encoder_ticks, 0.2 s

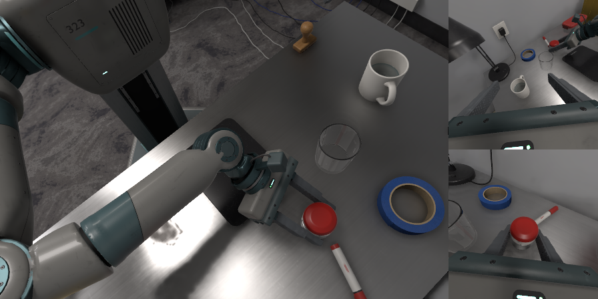R joints 92 18 -103 113 -146 68 88, 682 71 32, 72 31 -62, 39 -92 0, 61. L joints 8 77 42 142 -87 86 20, 445 393 252, 75 -26 -61, -43 -89 -15, 128. Torso joints 641. Camera 704 -86 638, -40 18 -90, 63 76 -14
3097,2252,880,3328,387,2823,3051,61,2136,2920,2525,3668,1061,3030,2277,128,641

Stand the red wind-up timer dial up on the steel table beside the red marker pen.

3090,2252,878,3327,379,2823,3053,51,2136,2920,2526,3668,1061,3030,2277,128,641
